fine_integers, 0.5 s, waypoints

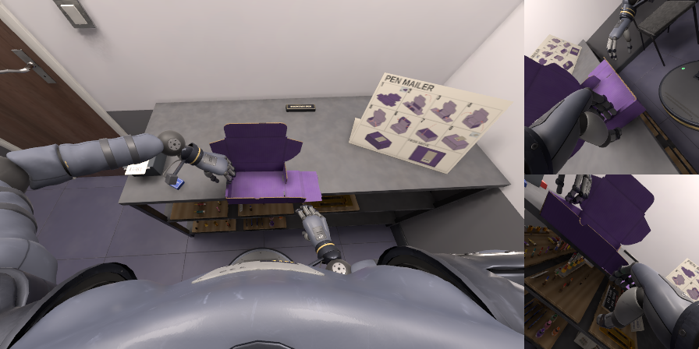R 275 -161 804, 43 8 -90, 89 16 44, 72, tips 15 3 125, 22 90 126, 4 91 125, -13 91 122, -27 91 108. L 424 129 884, 2 -2 -100, 11 99 -2, 26, tips 15 -26 125, 21 -68 125, 4 -67 125, -12 -68 121, -27 -69 110. Base. Head -3 60. Camera 113 -4 1460, 50 -3 -87, -5 -100 0
27544,-16097,80375,18050,21550,4953,7184,1470,340,12454,2152,8995,12563,397,9052,12527,-1251,9102,12169,-2676,9107,10842,42428,12866,88418,1715,31188,-375,2605,1495,-2638,12454,2073,-6774,12530,384,-6714,12519,-1203,-6755,12127,-2704,-6931,10951,0,0,0,-517,10527

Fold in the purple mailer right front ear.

32456,-15881,80643,15910,23916,4923,6432,1520,1072,12454,2052,8701,12563,404,8678,12527,-1249,8758,12168,-2723,8889,10860,42427,13110,87132,1754,31316,-68,3454,1482,-2652,12453,2073,-6474,12530,286,-8638,13028,-1200,-6761,12124,-2702,-6949,10952,-4,3,-2,-528,10520
